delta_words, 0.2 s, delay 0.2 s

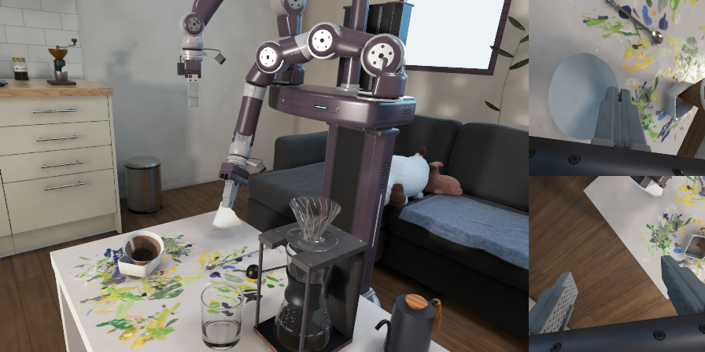R -220 139 1146, 1 100 0, 21 0 -98, 94. L -93 440 1030, -17 84 -51, -54 -51 -67, 2. Camera 1108, 2 31 95, 100 -5 0

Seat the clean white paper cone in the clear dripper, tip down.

R right 0 L right 20 up 73 near 46 tipnear 2 cw 11 tipright 9 close 2
